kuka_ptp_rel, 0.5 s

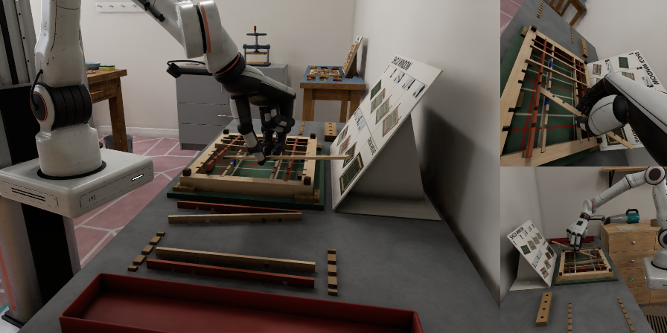R joints 8 11 108 30 66 -133, 603 63 63, 21 0 -98, 23 97 5, 9, tips 22 52 176, 34 82 178, 9 82 177, -14 60 80, -31 59 72. Torso joints 380. Camera 929 -645 314, -43 84 -34, 89 46 0

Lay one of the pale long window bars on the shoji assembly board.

PTP_REL {A1 0.22, A2 0.54, A3 -1.32, A4 0.75, A5 -1.52, A6 1.01}
GRIP(0.0)
